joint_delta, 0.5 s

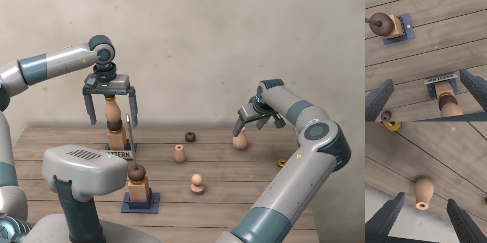R joints 113 28 -119 71 120 -50 -9, 848 -143 124, 36 34 -87, -68 74 1, 82. L joints 125 38 -104 92 -65 97 -118, 630 250 236, 0 0 -100, -18 98 0, 128. Torso joints 466. Base. Camera -402 -395 1075, 76 30 -58, 33 -94 -5

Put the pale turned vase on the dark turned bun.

R484488501481492510501500 L500500500500501501500500 B500500500
